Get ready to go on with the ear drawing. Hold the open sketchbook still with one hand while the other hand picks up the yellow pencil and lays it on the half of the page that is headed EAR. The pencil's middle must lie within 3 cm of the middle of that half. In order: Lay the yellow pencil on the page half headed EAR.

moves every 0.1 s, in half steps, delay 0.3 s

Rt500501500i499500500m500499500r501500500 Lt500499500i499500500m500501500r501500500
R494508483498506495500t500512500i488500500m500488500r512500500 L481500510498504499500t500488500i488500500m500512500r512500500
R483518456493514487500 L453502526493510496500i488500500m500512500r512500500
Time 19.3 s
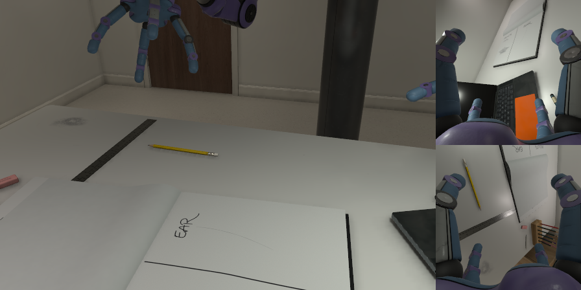C527 R459552462491573432406471482195t500390679i609500679m500609679r391500679 L598561388413529461460502592196t500610679i610500679m500390679r390500679

R475526438488522480500t500510499i489500499m500489499r511500499 L428504538490518494500t500490500i489500500m500511500r511500500
R475528438488526477500t500506499i490500499m500490499r510500499 L416506542487522495500t500494500i489500500m500511500r511500500
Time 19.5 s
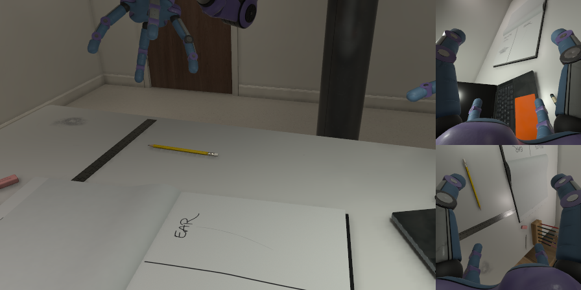C527 R459553461491573432405473483191t500395679i605500679m500605679r395500679 L597561389412529462461503592192t500606679i606500679m500394679r394500679

R476528441488528477500t500505500i489500500m500489500r511500500 L414508543486526492500t500495500i489500500m500511500r511500500
R477528443486530476500t500505500i488500500m500488500r512500500 L413512545484528491500t500495500i489500500m500511500r511500500
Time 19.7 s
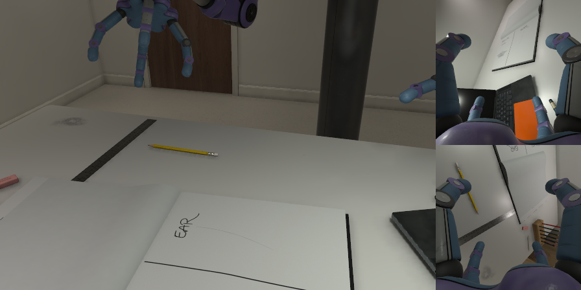C527 R456556454491571430403479491174t500403679i597500679m500597679r403500679 L589561393411529466467507594175t500597679i597500679m500403679r403500679

R479528447486530476500t500507500i487500500m500487500r513500500 L415514541484530491500t500493500i489500500m500511500r511500500
R480526450486528476500t500508500i488500500m500488500r512500500 L416514540484532491500t500492500i489500500m500511500r511500500
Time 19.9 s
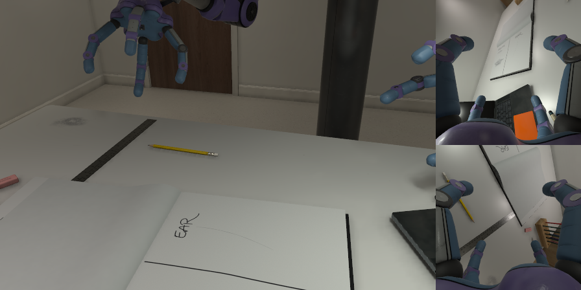C527 R454558450490570429401486499166t500406679i591500679m500591679r409500679 L582562397409529471473512596167t500594679i592500679m500408679r408500679

R482526451486528476500t500509500i488500500m500488500r512500500 L419514537484532491500t500492500i489500500m500511500r511500500
R482526451486530476500t500509500i488500500m500488500r512500500 L422514536483530490500t500491500i489500500m500511500r511500500
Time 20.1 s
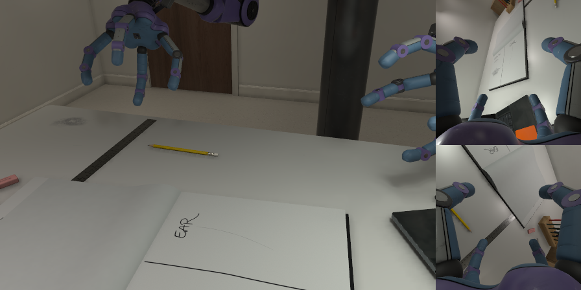C527 R452561444489567427401495510155t500409679i584500679m500584679r416500679 L573564402407531478483518597157t500591679i585500679m500415679r415500679

R483528453486530476500t500509500i488500500m500488500r512500500 L423516535483530490500t500491500i488500500m500512500r512500500
R483528453486528476500t500510500i488500500m500488500r512500500 L423516535484530491500t500491500i488500500m500512500r512500500
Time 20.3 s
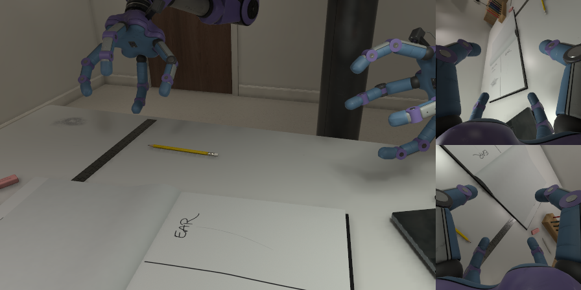C527 R450563438488565425402505520142t500415679i576500679m500576679r424500679 L564565406406533487495525597144t500586679i578500679m500422679r422500679

R483530456486528476500t500510500i488500500m500488500r512500500 L424518533484530491500t500491500i488500500m500512500r512500500
R483530456486528476500t500511500i488500500m500488500r512500500 L425518531483530490500t500489500i488500500m500512500r512500500
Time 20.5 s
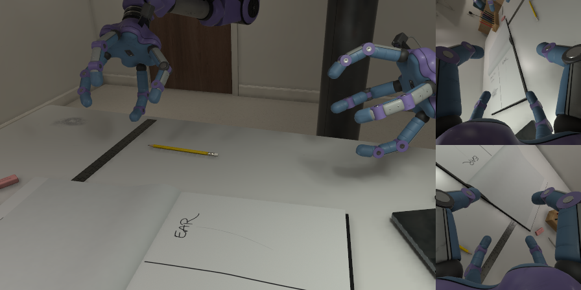C527 R448566433485563424406514530129t500421679i569500679m500569679r431500679 L556567410406535495506531595132t500580679i571500679m500429679r429500679

R483532456486528476500t500512500i490500500m500490500r510500500 L424518533483530490500t500489500i488500500m500512500r512500500
R483534453486530476500t500512500i495500500m500495500r505500500 L424520533484530491500t500488500i487500500m500513500r513500500
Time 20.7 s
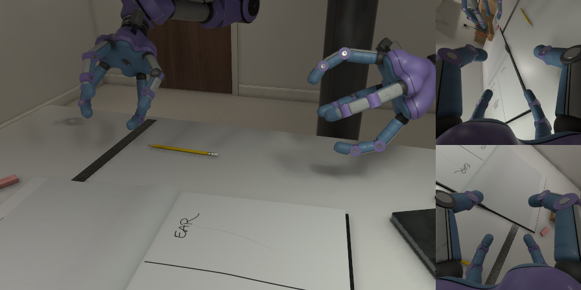C527 R446569428483561422411524538115t500427679i562500679m500562679r438500679 L547569414407538503518536592119t500574679i564500679m500436679r436500679

R484538454488530477500t500512500i497500500m500497500r503500500 L426520534484530491500t500488500i487500500m500513500r513500500
R483542453488528477500t500502499i496500499m500496499r504500499 L424522533483530490500t500487500i487500500m500513500r513500500
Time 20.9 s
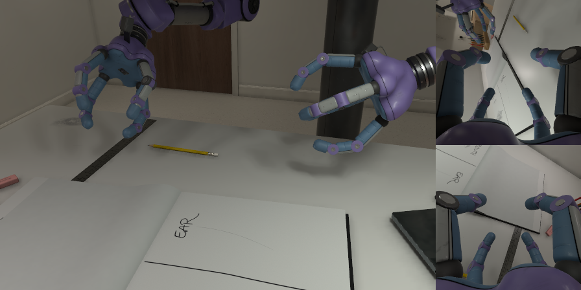C527 R444572423481558421418534545101t500434679i555500679m500555679r445500679 L540571417409541510529542586104t500567679i557500679m500443679r443500679

R483544456487526479500t500510497i482500495m500482495r518500495 L423522535483528490500t500487500i487500500m500513500r513500500
R483546461488524480500t500503499i496500499m500496499r504500499 L421524534483528490500t500487500i494500500m500506500r506500500
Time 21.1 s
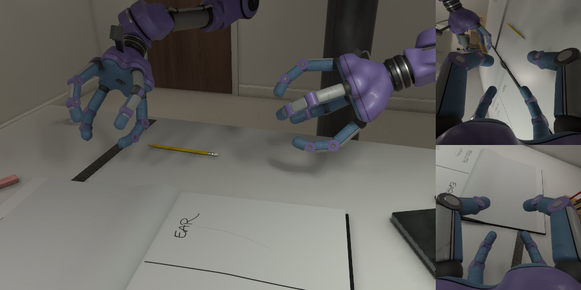C527 R442576418477557421426543552090t500442679i551500679m500551679r449500679 L532573421412544518539546580089t500559679i549500679m500451679r451500679

R486544464492518486500t500513497i485500495m500486495r514500495 L420524535483528490500t500487499i494500499m500506499r506500499
R487540470497510494500t500500502i509500503m500509503r491500503 L418526536483530490500t500494499i497500499m500503499r503500499
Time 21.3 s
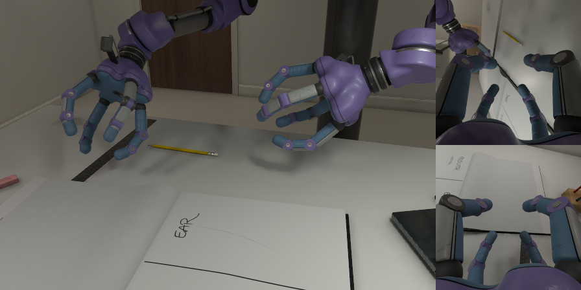C527 R440580413475555421436552557084t500445678i549500678m500549678r451500678 L523576425416549524549549572073t500551679i541500679m500459679r459500679

R491534479499504497500 L416528540484530491500t500494497i486500495m500514495r514500495
R496524491 L413530540484528491500t500496500i498500500m500502500r502500500
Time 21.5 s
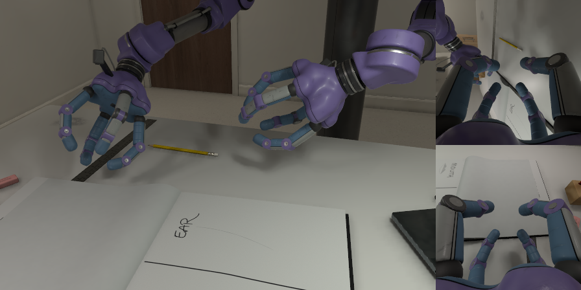C527 R439585409472554421444558559071t500450677i541500676m500541676r459500676 L515579429420553529558552563060t500542679i537500679m500463679r463500679

R498518499i505500501 L415532541486522492500
R499514502m500502500r498500500 L420530540490514494500
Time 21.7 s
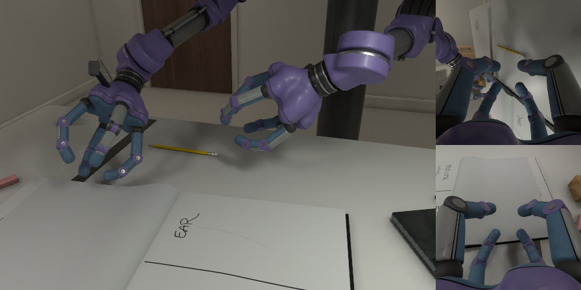C527 R437589406471554421447560560070t500453677i542500677m500542677r458500677 L507582433426557535566554553052t500538678i534500679m500466679r466500679

R500512500 L431530537493508496500t500495498i492500497m500508497r508500497
R502514501 L440526533t500499500i501500500m500499500r499500500
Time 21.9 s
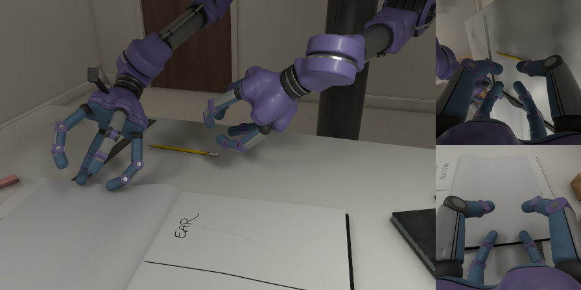C527 R437591406471554421447560560078t500451679i548500679m500548679r452500679 L497585438431561539572554543045t500535678i529500677m500471677r471500677

R502516501m499503501 L453524526t500500501
Rm498505501r496503501 L464520519i505500502m500495502r495500502
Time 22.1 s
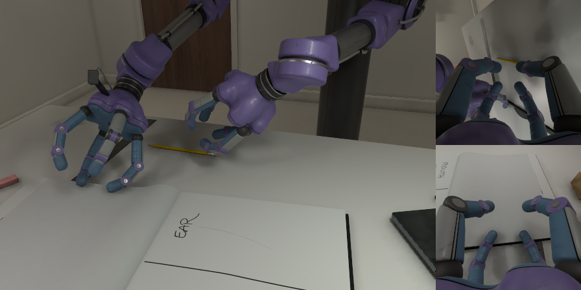C527 R437592406471554421447560560077t500451679i549500679m501547678r452499679 L489588442434563540575554538046t500534678i532500678m500468678r468500678

Rm497506502r495505501 L477514512
Rm496507502r494505502
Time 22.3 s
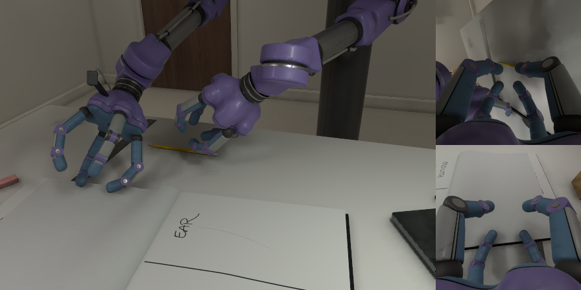C527 R437593405471554421447560560076t500450679i550500679m502546678r453497678 L483591445435564541576554536042t500532678i529500677m500471677r471500677

Rm496508502r494506502 L497502501
Rr493506502
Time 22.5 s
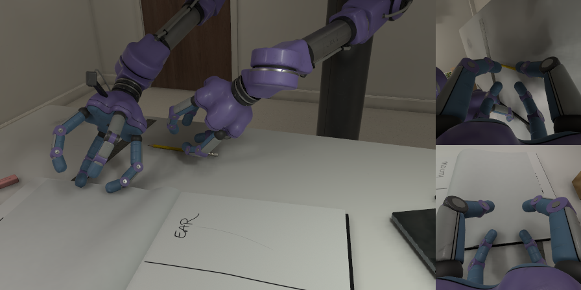C527 R437593405471554421447560560076t500450679i550500679m502546677r454497678 L480593447435564540576554537046t500533679i532500679m500468679r468500679

Rm495509502r493507501
Rm495509503r493507501
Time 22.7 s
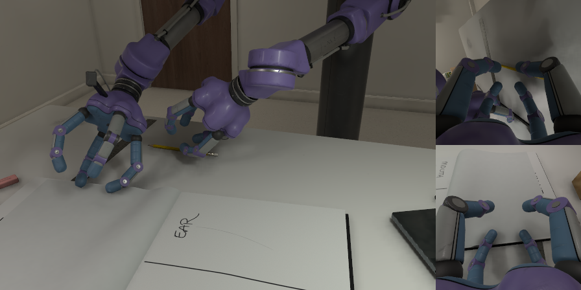C527 R437593405471554421447560560076t500450679i550500679m502546678r453497678 L480593448434564540576554537046t500533679i532500679m500468679r468500679

Rm495510503r493507501
Rm495510503r493507501
Rm495511503r493507501
Rr493507501 L498502499t500495500i495500500m500505500r505500500
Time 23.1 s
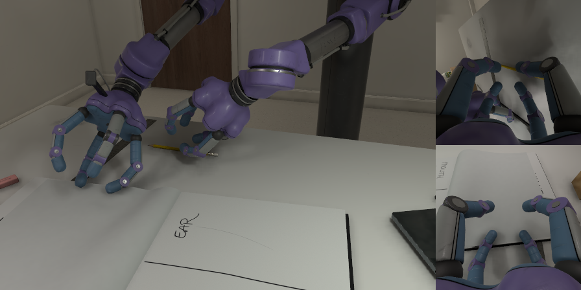C527 R436592405471554421448560560077t500450679i550500679m501547678r452498679 L479593448434564540575554537046t500533679i532500679m500467679r467500679

Rm495512503r493507501 L495510497
R506516506 L493518496t500494500i495500500m500505500r505500500
R505514507r493507501 L495522497498500499500t500496499i495500498m500505498r505500498
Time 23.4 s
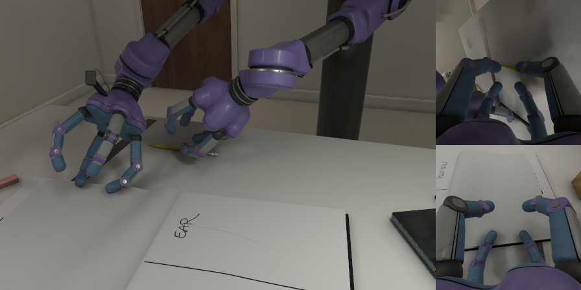C527 R436592405471554421448560561077t500450679i550500679m501547678r451499679 L479593448434564540575554537046t500533679i532500679m500467679r467500679

R505514507m495513502r493507501 L495518497t500489495i484500493m500516493r516500493
L497514498t500496498i495500498m500505498r505500498
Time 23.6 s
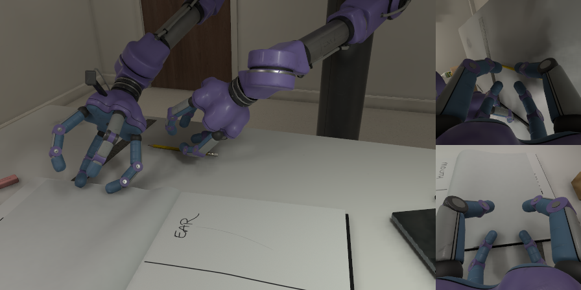C527 R436592405471554421448560561077t500450679i550500679m500547678r451499679 L479594448434564540575554537039t500529679i529500679m500471679r471500679

L498510499t500494497i491500496m500509496r509500496
R505516507m496512502 L500508500t500506503i508500504m500492504r492500504
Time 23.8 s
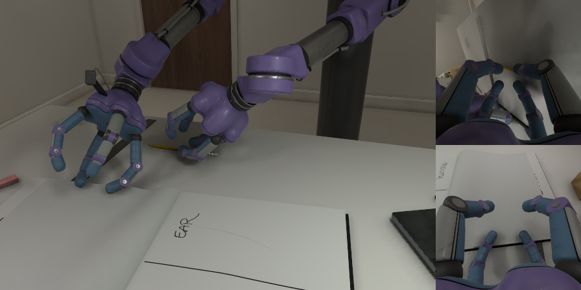C527 R436592405471554421448560561078t500450679i550500679m500548679r451500679 L478597447435564540576554537031t500525678i525500678m500475678r475500678

hold
Rm496512502 L500504500
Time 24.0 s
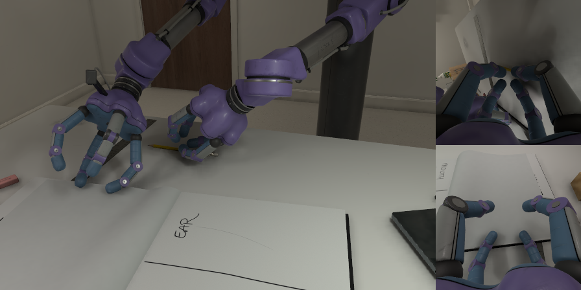C527 R437592405471554421447560560079t500450679i550500679m500549679r450501679 L478598447435564540576554537019t500520676i518500675m500482675r482500675

hold
Rr493505501
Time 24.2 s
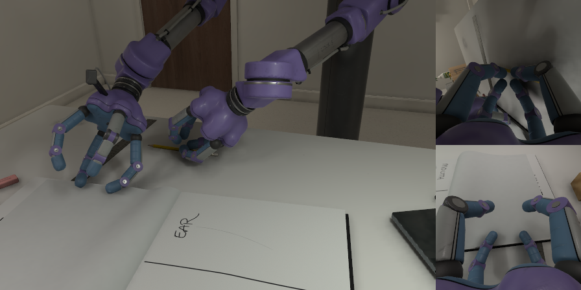C527 R437592405471554421447560560079t500450679i550500679m500549679r450501679 L478598447435565540576554537019t500520676i518500675m500482675r482500675

Rr493504501
Lt500497501i495500500m500505500r503500501
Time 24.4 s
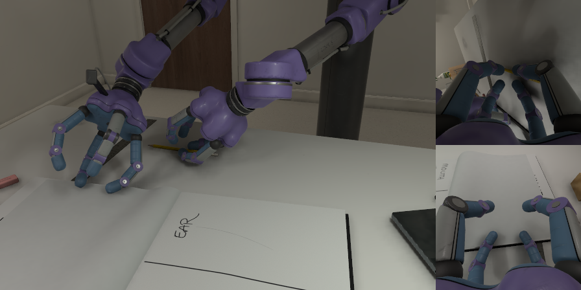C527 R437592405471553421447560560079t500450679i550500679m500549679r450501679 L478598447435564539576554537030t500524678i525500678m500475678r476500678

hold
Rm497512502 Lt500496501i495500500m500505500r504500501
L501502503t500496500i495500500m500505500r505501500
Rr493503502 Lt500495500i495500500m500505500r505501500
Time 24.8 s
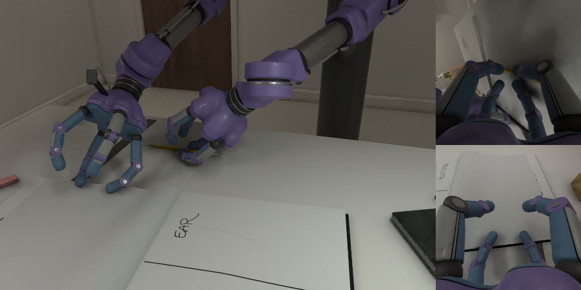C527 R437592405471553421447560560079t500450679i550500679m500549679r450501679 L478599447435565539576554537027t500522678i524500679m500476679r477499679

L499502502t500495500i495500500m500505500r506500500
Lt500495500i494500500m500506500r506500500
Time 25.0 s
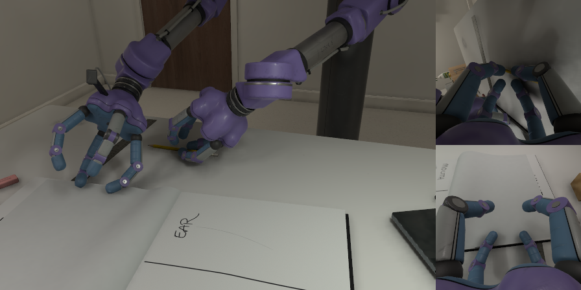C527 R437592405471553421447560560079t500450679i550500679m500549679r450501679 L478599447435565539576554537023t500520679i521500679m500479679r479499679

Lt500495500i494500500m500506500r506500500
Rm497513502r493503501 L500502500t500495500i494500499m500506499r506500499
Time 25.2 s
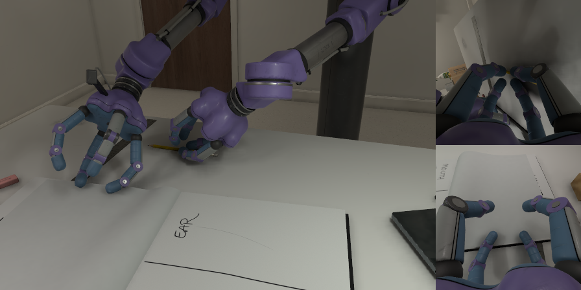C527 R437592405471553421447560560079t500450679i550500679m500549679r450501679 L478599448435565539576554537017t500518679i519500679m500481679r482500679

Rr493502501 Lt500495500i494500499m500506499r507500499
Lt500494499i493500499m500507499r503500499
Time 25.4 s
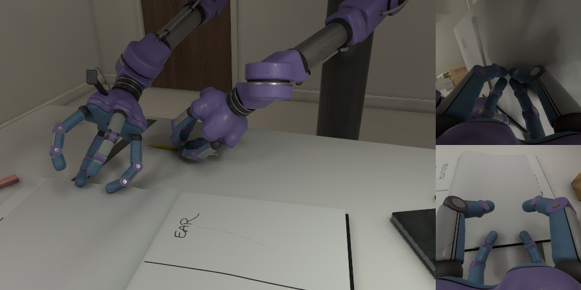C527 R437592405471554421447560560079t500450679i550500679m500549679r451501679 L478599448435565539576554537011t500514679i516500679m500484679r485500680

L498502499t500498498i497500498m500503498r504500497
Lt500496497i493501496m500506496r507500496
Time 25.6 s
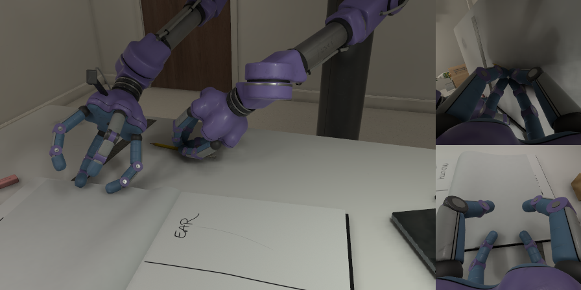C527 R437592405471554421447560560079t500450679i550500679m500549679r451501679 L478599448435565539576554537005t500512679i513500680m500487680r487500680

hold
hold
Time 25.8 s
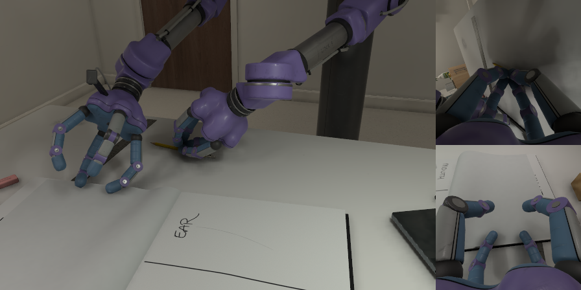C527 R437592405471554421447560560079t500450679i550500679m500549679r451501679 L478599448435565539576554537003t500510680i512499681m500488681r488500681

Rr492502501 L501500498i494500496r507500496
L500498500t500501499i499500498m500501498r502500498
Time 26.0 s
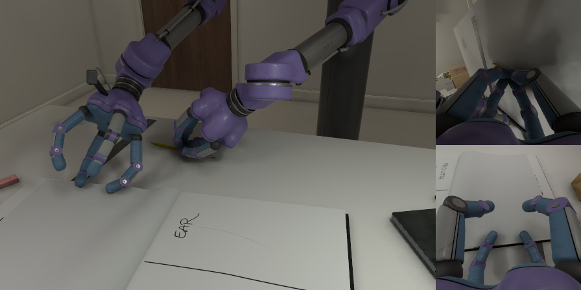C527 R437592405471554421447560560079t500450679i550500679m500549679r451501679 L478599448435565539576554537003t500510679i512500680m500488680r488500680

Rr492501501 L500498500t500508500i507500499m500493499r494500499
L498498499t500515501i512500499m500488499r488500499
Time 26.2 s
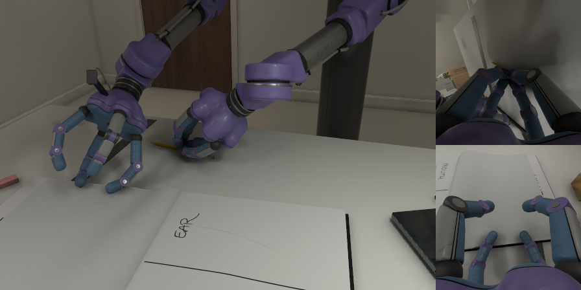C527 R437592405471554421447560560079t500450679i550500679m500549679r451501679 L478599448435565539576554537003t500510679i512500680m500488680r488500680

Lt500512500i511500500m500488500r488500500
Lm500492501
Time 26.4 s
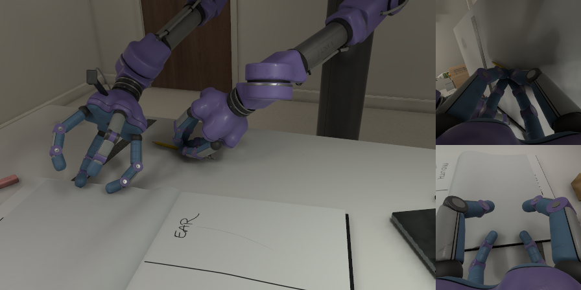C527 R437592405471554421447560560079t500450679i550500679m500549679r451501679 L478599448435565539576554537003t500511679i512500679m500488679r488500680

R503516506 Lt500503500
Rm496514503 Lt500503500
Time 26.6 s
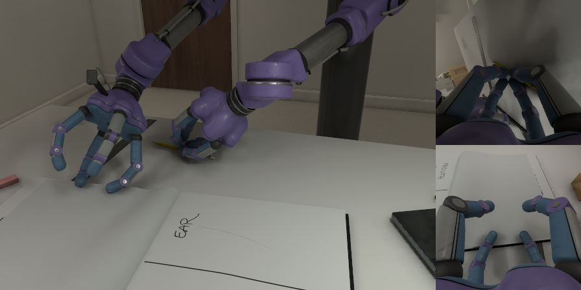C527 R437592405471554421447560560079t500450679i550500679m500549679r451500679 L478599448435565539576554537016t500518679i517500678m500483678r484500679

L500502500t500503501r498500500
Lr497500500
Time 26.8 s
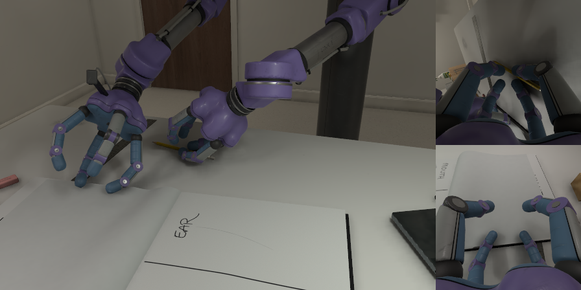C527 R437592405471554421447560560079t500450679i550500679m500549679r451500679 L478599448435565539576554537027t500523678i523500679m500476679r477500679

Lt500498501i495500500m500505500r504500500
L500504500t500497501r503500501
